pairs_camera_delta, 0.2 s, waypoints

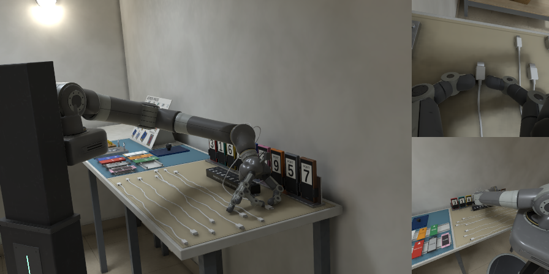R 204 228 1491, 26 83 -49, -89 2 -45, 15, tips 0 -20 157, 30 125 157, 0 18 160, -30 125 157. Base. Camera 537, -7 -98 -19

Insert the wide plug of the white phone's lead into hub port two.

position x=-1 y=+3 z=+0 rotation rx=-0.1 ry=-0.1 rz=+0.3 grip=-7 thumb thumb_x=+0 thumb_y=+4 thumb_z=+0 index index_x=+0 index_y=+0 index_z=+0 middle middle_x=+0 middle_y=-5 middle_z=+0 ring ring_x=+0 ring_y=-1 ring_z=+1
